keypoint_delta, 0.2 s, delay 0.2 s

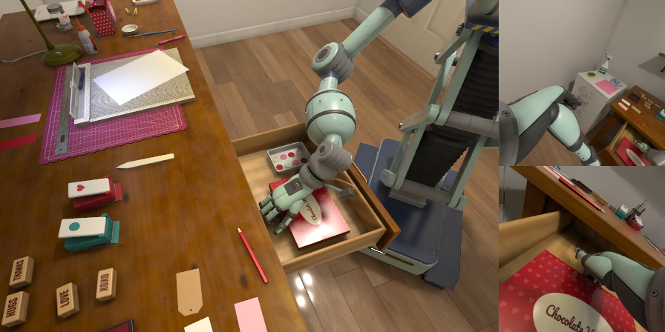R 73 683 367, -3 100 -1, -95 -4 -31, 0, tips 64 95 80, 23 75 102, 5 78 108, -13 72 103. L 558 298 267, -74 65 19, 16 -10 98, 96, tips 15 12 123, 21 -106 124, 4 -106 125, -13 -107 122. Camera 687, -3 78 62, 100 3 0

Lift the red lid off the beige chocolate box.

R500510499t501501499i500501500m500500500r500500500
